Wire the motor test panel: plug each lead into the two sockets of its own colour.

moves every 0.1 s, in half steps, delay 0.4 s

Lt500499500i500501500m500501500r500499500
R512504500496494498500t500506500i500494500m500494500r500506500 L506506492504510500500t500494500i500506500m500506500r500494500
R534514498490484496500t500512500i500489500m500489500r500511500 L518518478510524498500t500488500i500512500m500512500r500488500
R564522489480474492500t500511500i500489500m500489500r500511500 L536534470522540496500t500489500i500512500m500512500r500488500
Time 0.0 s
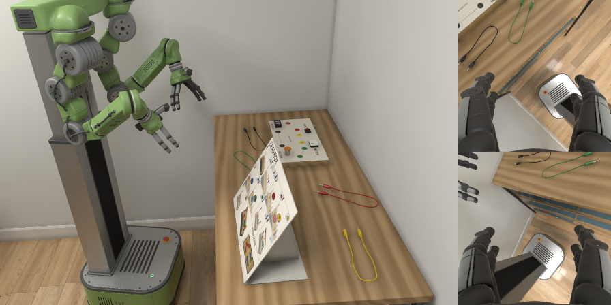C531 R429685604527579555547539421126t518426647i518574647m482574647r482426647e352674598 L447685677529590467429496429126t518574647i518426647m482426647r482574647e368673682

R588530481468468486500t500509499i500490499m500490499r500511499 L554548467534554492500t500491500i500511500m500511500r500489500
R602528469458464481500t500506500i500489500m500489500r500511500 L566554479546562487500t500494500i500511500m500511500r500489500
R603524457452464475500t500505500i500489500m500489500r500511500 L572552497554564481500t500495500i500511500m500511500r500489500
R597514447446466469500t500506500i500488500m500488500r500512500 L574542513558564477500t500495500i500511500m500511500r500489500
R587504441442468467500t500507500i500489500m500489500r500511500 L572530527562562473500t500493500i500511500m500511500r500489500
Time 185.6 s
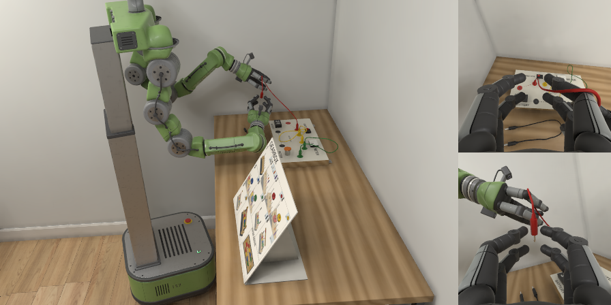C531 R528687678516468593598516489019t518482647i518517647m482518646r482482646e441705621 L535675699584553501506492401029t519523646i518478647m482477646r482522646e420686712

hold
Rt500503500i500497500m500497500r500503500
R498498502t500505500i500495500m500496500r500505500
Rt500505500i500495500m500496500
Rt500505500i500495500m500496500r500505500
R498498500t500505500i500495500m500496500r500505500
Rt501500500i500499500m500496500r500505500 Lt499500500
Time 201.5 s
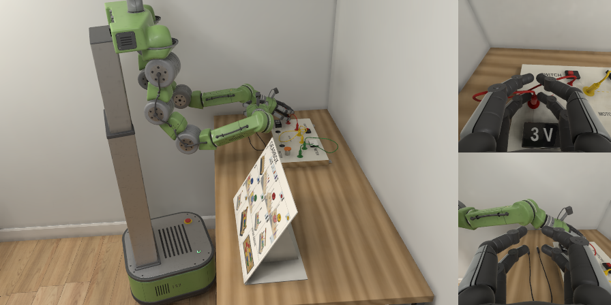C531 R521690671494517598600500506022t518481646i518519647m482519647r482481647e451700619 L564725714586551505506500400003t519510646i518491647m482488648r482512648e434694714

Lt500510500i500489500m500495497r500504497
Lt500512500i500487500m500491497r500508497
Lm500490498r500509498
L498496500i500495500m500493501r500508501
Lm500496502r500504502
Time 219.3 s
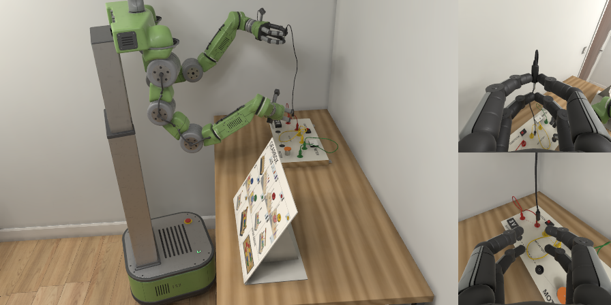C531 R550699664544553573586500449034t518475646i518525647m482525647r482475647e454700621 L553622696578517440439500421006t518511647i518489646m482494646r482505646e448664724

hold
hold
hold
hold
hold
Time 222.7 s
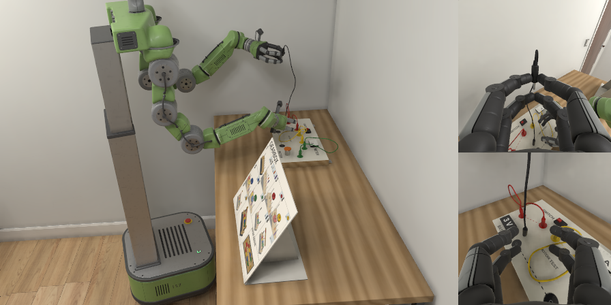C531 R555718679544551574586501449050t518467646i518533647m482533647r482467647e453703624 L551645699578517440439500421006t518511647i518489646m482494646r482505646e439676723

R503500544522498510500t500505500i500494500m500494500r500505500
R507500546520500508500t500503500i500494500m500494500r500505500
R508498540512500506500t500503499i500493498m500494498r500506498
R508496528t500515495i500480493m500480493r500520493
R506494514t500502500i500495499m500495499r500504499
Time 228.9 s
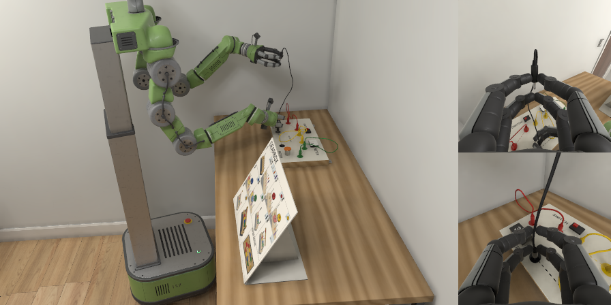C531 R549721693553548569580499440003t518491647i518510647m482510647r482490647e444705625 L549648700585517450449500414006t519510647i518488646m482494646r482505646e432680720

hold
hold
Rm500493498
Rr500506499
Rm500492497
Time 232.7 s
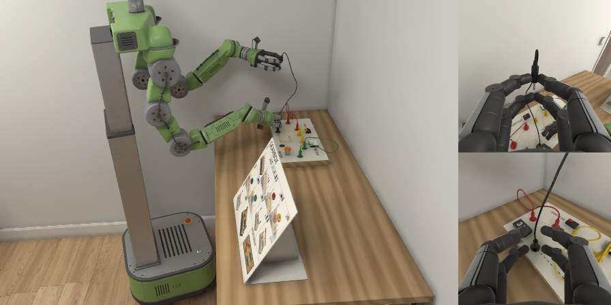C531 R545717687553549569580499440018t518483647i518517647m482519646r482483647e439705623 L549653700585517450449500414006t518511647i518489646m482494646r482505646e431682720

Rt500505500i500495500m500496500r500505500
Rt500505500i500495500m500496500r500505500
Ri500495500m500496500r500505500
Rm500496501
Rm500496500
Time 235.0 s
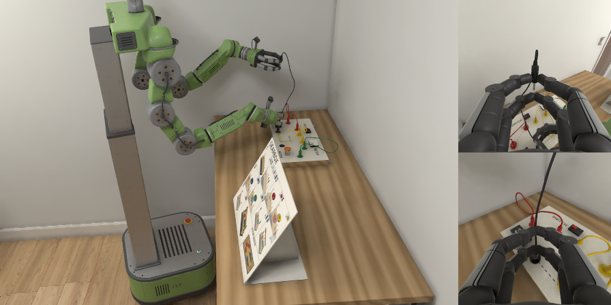C531 R549718693553548570580499440000t518497645i518506647m482507645r482498645e445705625 L549653700585517450449500414006t518511647i518489646m482494646r482505646e431682720

R494532496
hold
hold
hold
R498534498
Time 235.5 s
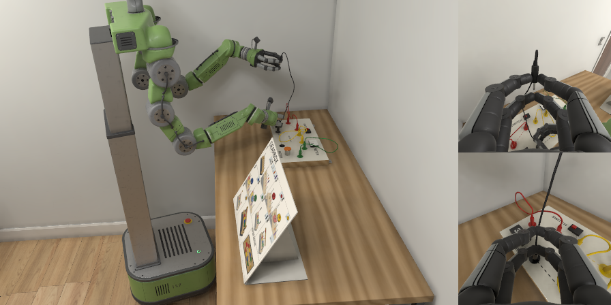C531 R549719693554547570580498440000t518497645i518506647m482507645r482498645e444705625 L549653700585517450449500414006t518511647i518489646m482494646r482505646e431682720

R498536498
hold
hold
hold
R498540498
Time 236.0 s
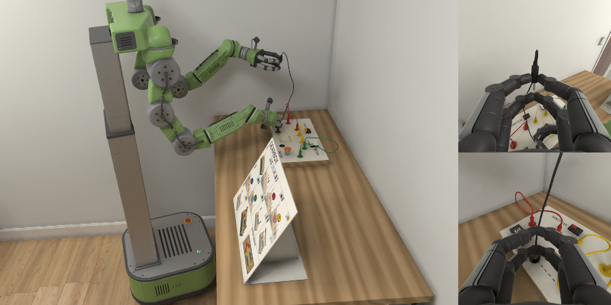C531 R549719693554546570580498439000t518497645i518506647m482506645r482498645e444705625 L548653700585517450449500414006t518511647i518489646m482494646r482505646e431682720

R498542498
hold
hold
hold
Lt501488495i499515494
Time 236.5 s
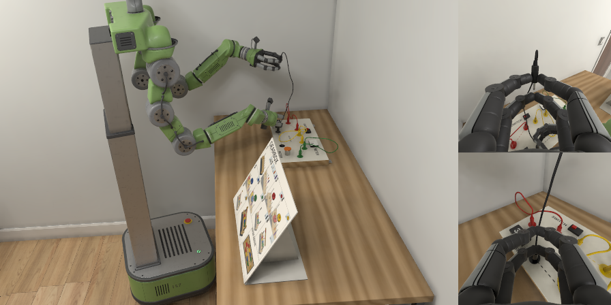C531 R549719693555546570580498439000t518497645i518506647m482506645r482498645e444705625 L548653700585517450449500414006t518511647i518489646m482494646r482505646e431682720

hold
R500528496t500534473i500451454m500454459r500545457
R498512498498500500500t500519486i500467475m500470479r500529478
R494500498500500498500t500494498i500498495m500499497r500498497
R490492492t500481501i500516499m500515501r500481501
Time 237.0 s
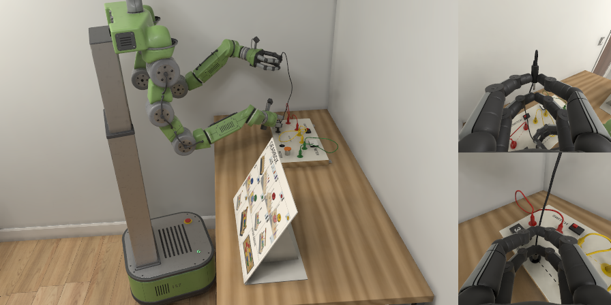C531 R549720693554546570580498439000t518497645i518506647m482506645r482498645e444705625 L548653700585517450449500414006t518510647i518489646m482494646r482505646e431682720

R484482482t500483502i500518501m500518502r500478502
R476466470500498500500
R467450458500494502500m500507501r500492501
R467438450500484508500m500501500r500499500
R471428444498476512500
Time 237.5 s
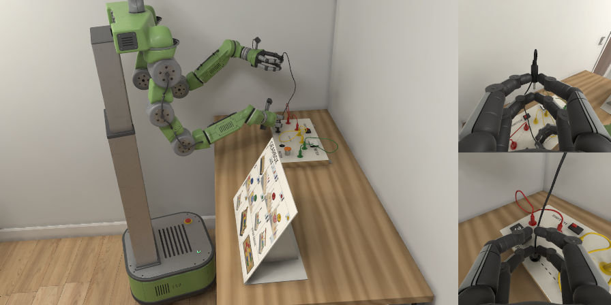C531 R548719692554546570580498439010t518486645i518511645m482512645r482489645e442706624 L550653700585517450449500414006t519510647i518488646m482494646r482505646e431682720

R477422442498474512500e552482499
R483416442498474512500e566478495 L500504498
R489412446498476512500e578472491 L498512490500496500500
R495408448498482510500 L496522480500492498500
R499404452498490504500 L494530472498490496500
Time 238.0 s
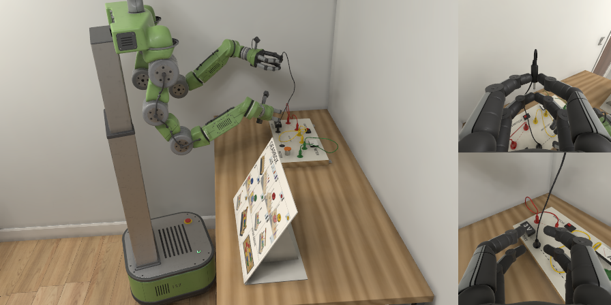C531 R540704680543550576586502450029t518478647i518523646m482523646r482477647e442703623 L549653700585517450449500414006t519510647i518488646m482494646r482505646e431682720

R501400458 L494534470498488494500
R508396468 L496538468498488496500
R518396482 L496538468498488496500
R528398500 L496542468498488496500
R532412522 L496540470498488494500
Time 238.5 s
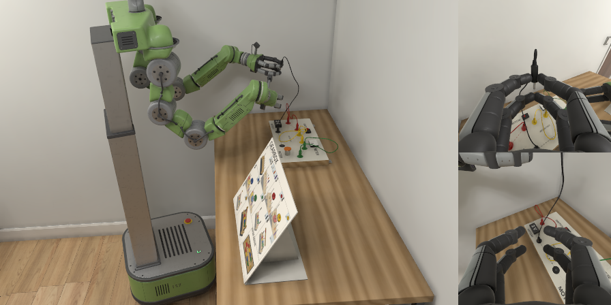C531 R538681666528553580592508463029t518478647i518523646m482523646r482477646e459696620 L549658695588515455454500411006t519510647i518488646m482494646r482505646e427684718

R533436546 L496534472498488494500
R529460558 L496528476498490496500
R521478552 L496522482498492498500
R510490538 L496516488
R502498518 L496506494500498498500t500489495i501516493
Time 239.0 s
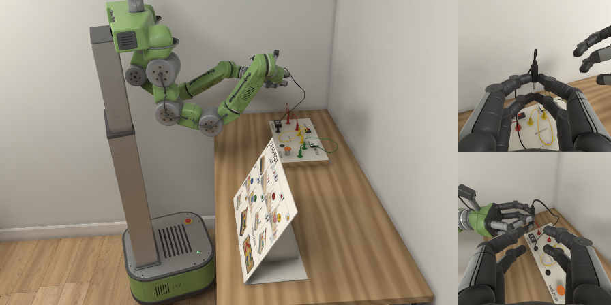C531 R545656666527553580593508463029t518478647i518523646m482523646r482477646e475680618 L549669687593511465465500406006t519510647i518488646m482494646r482505646e419689715

hold
R498500500
hold
hold
R498500502
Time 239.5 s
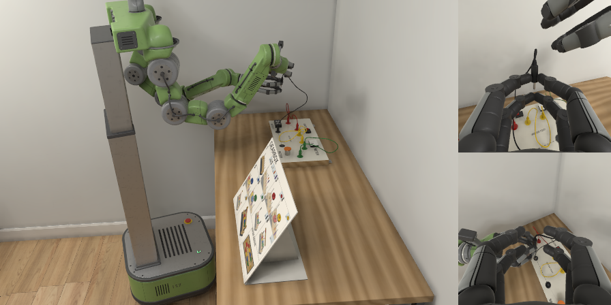C531 R550652676527553580593508463029t518478647i518523646m482523646r482477646e482676623 L548673684595509470469500405006t519510647i518488646m482494646r482505646e416690714

R500504510
R502510520498500500500
R506518530496500500500
R508520536
R506516530498500498500
R502512520
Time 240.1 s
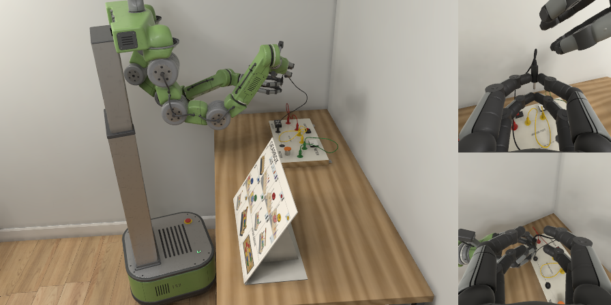C531 R550652676527553580593508463029t518478647i518523646m482523646r482477646e482676624 L548673684595509470469500405006t519510647i518488646m482494646r482505646e416690714

R498506510 Li501516493
Li501516493
Li501516493
R498498500 Li501516493
Li502516493
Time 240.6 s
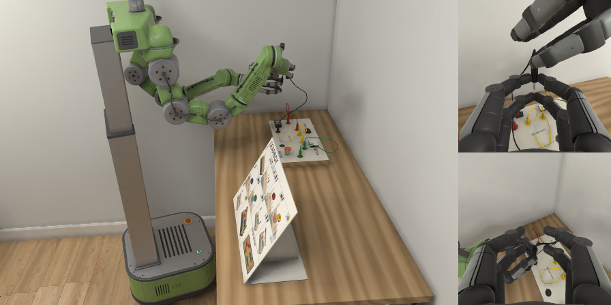C531 R552657684527555579593507463029t518478647i518523646m482523646r482477646e482678627 L548673684595509470469500405006t519510647i518488646m482494646r482505646e416690714

R498498502498500500500 Li502516493
Li502516493
R498498500500500500500 Lt499489495i502516493
Li502516493
Li502516493
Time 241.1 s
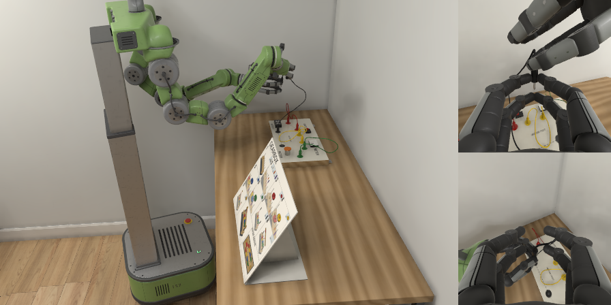C531 R552657684528555579593507463029t518478647i518523646m482523646r482477646e482678628 L548673684595509470469500405006t519510647i518488646m482494646r482505646e416690714

Rt500504500i500497500m500497500r500503500 Lt500489495i502516493
Rt500505500i500496500m500495500r500505500 Li502516493
Rt500505500i500496500 Li502516493
Rt500505500i500496500m500495500r500505500 Li502516493
Rt500505500i500496500m500495500r500505500 Li502516493
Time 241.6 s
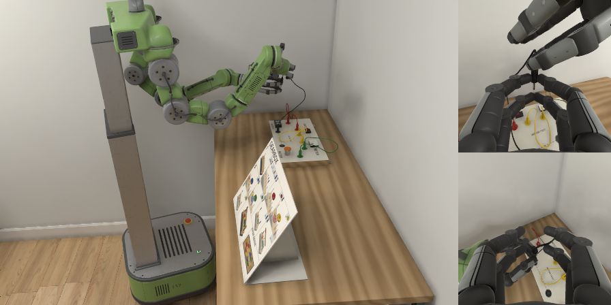C531 R552657684527555579593507463029t518478647i518523646m482523646r482477646e482678628 L548673684595509470469500405006t518510647i518488646m482494646r482505646e416690714

Rt500505500i500496500m500495500r500505500 Li502516493
Rt500505500i500496500m500495500r500505500 Li502516493
Ri500496500m500495500r500505500 Li502516493
Ri500496500m500496500r500504500 Li502516493
Ri500498500m500499500r500501500 Li502516493
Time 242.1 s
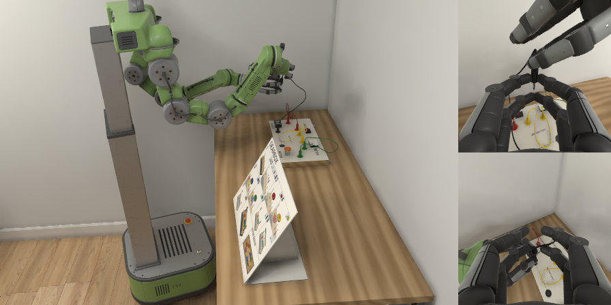C531 R552657684527555579593507463016t518485647i518517646m482516646r482483647e482678628 L548673684595509470469500405006t518510647i518488646m482494646r482505646e416690714

Rt500507498i500492497m500492497r500508497 Li502516493
Rt500501500i500497500m500499500r500501500 Li501516493
Rt500499500 Li501516493
Li501516493
Li501516493
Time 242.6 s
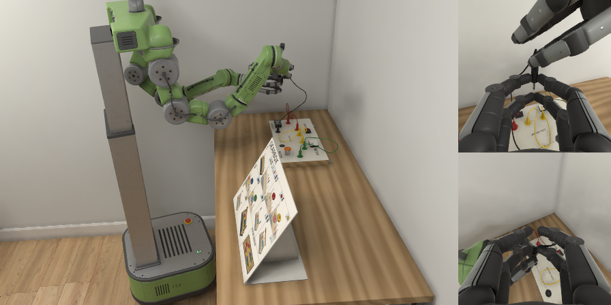C531 R552657684527555579593507463006t518490647i518512646m482511647r482489647e482678628 L548673684595509470469500405006t518510647i518488646m482494646r482505646e416690714

Rr500501500 Li501516493
Rm500499500 Li501516493
Li501516493
Li501516493
Li501516493
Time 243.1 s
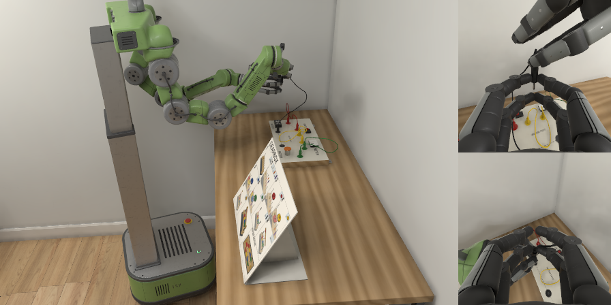C531 R552657684527555579593507463003t518491646i518509646m482510647r482490647e482678628 L548673684595509470469500405006t518510647i518488646m482494646r482505646e416690714

Rr500502500 Li501516493
Li501516493
Li501516493
Rm500498499 Li501516493
Rr500501499
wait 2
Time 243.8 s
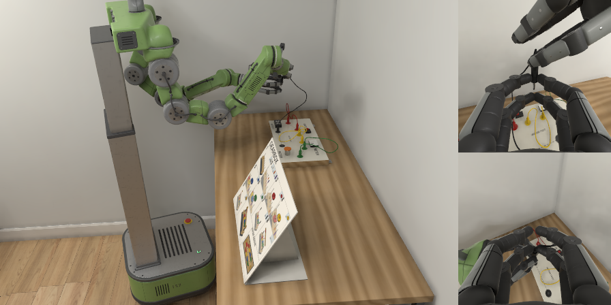C531 R552657684527555579593507463003t518491646i518509646m482510647r482490647e482678628 L548673684595509470469500405006t518510647i518488646m482494646r482505646e416690714

hold
Rr500502499
hold
hold
hold
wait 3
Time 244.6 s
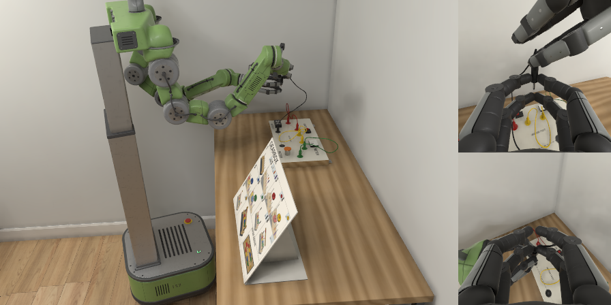C531 R552657684527555579593507463003t518491646i518509646m482510646r482490647e482678628 L548673684595509470469500405006t518510647i518488646m482494646r482505646e416690714

hold
hold
hold
Rm500498499
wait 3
Rm500498500
hold
hold
Rr500502499
hold
hold
Lt500494498i500508497m500507497r500492497
Lt500499500i500501500m500501500r500499500
Lt500501500i500499500m500499500r500501500
Lt500501500i500498500m500499500r500501500
Rm500497499r500503500 Lt500502499i500498499m500498499r500502499
Lt500503499i500497499m500498499r500503499
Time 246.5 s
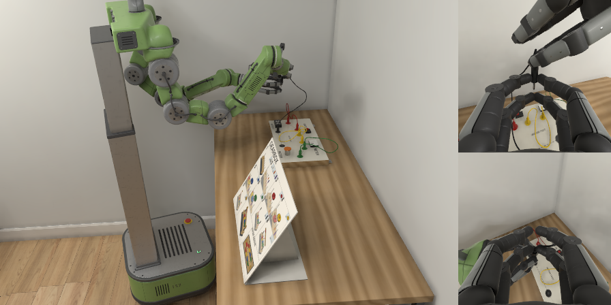C531 R552657684527555579593507463003t518491646i518509646m482510647r482490646e482678628 L548673684595509470469500405006t518510647i518488646m482494646r482505646e416690714

Lt500507499i500492500m500490500r500511500
Li500494501m500490501
Li500497501m500491501
hold
Rr500502498 Li500501500r500502500
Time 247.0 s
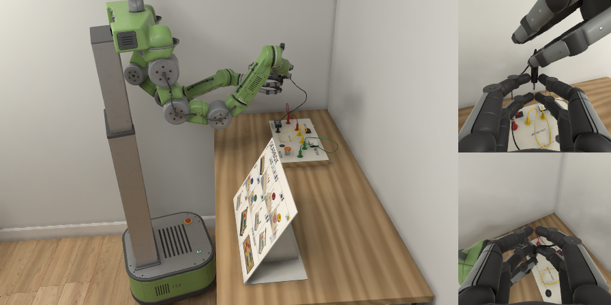C531 R552657684527555579593507463003t518491646i518509646m482510647r482490647e482678628 L548673684595509470469500405012t518513647i518485646m482492646r482508646e416690714

Rm500497498
L494502500
Rm500498498 L488504502
Rr500503499 L472506510
Rm500498499 L454506523
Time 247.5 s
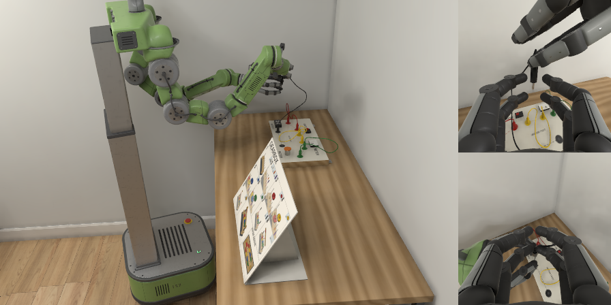C531 R552657684527555579593507463003t518491646i518509646m482510647r482491647e482678628 L548673684595509470469500405023t518519646i518480647m482481647r482518646e416690714

R496506494 L440504529
R498520480500504498500 L438498531
R502544464500506496500 L446496527
R501566450500508496500m500497500r500502500 L460498520
R501584444500508496500e456556477 L476500512e484498500
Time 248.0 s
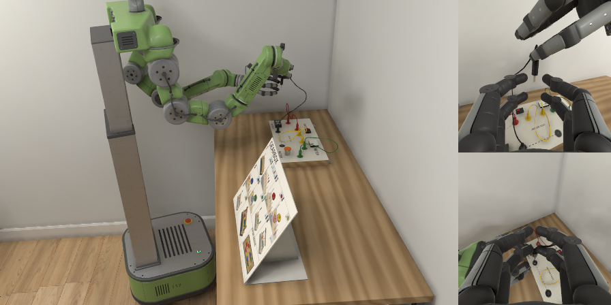C531 R552657684527555579593507463003t518491646i518509646m482510646r482491646e482678628 L543675686595509470469500405023t518519646i518480647m482481647r482519646e410691715

R497592446500508496500
R495598452498508496500
R493598458498508496500 L498496500
R494594464500508496500
R492586470500508496500r500503499e468518496 Le502508500
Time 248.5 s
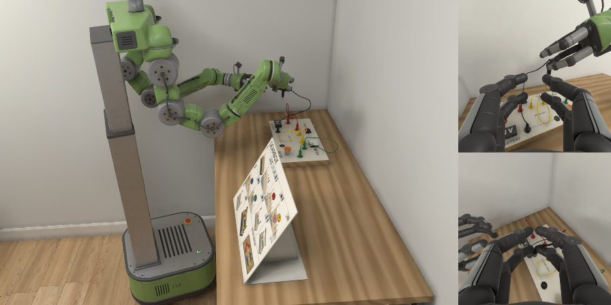C531 R553668676532554577591505459003t518491646i518509646m482510647r482490646e474687623 L531674692595509470469500405023t518519646i518480647m482481647r482519646e398691716

R494570478500508496500
R494552486 L498500500
R496530494498504498500
R498512498
hold
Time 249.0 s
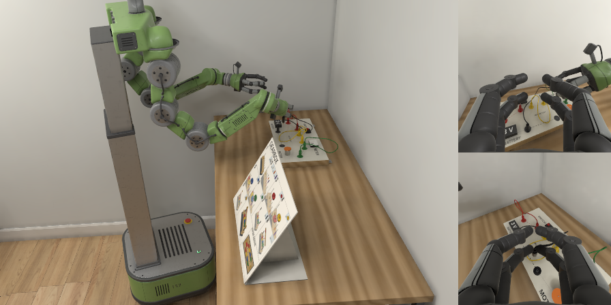C531 R552696663540553575588502452003t518491646i518509646m482509647r482490647e459698620 L531674692595509470469500405023t518519646i518480647m482481647r482519646e398692716

hold
hold
R496518498496500502500
R494538496492500502500m500497498
R492544496488500502500
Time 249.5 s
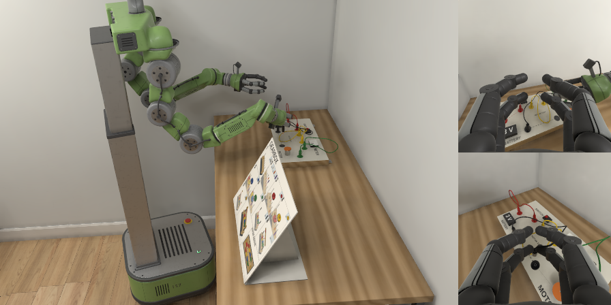C531 R552704661543553573586500449003t518491646i518509646m482509647r482490647e454701620 L531674692595509470469500405023t518519646i518480647m482481647r482519646e398692716

R492540496488500502500
R496532498492500502500m500498499
R498524500
R498516502498500500500
R498514502
R498512502
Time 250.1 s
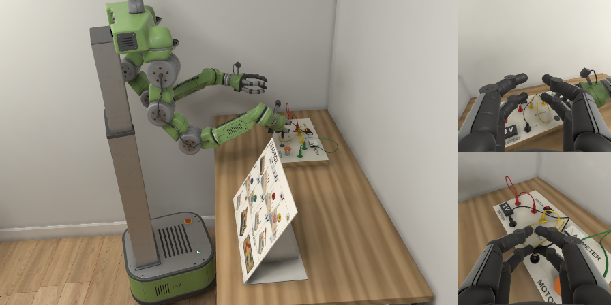C531 R551713660542559569586498449003t518491646i518509646m482509646r482490647e452702621 L531674692595509470469500405023t518519646i518480647m482481647r482519646e398692716

R498512500r500503498
R498510500
hold
hold
Rr500502499
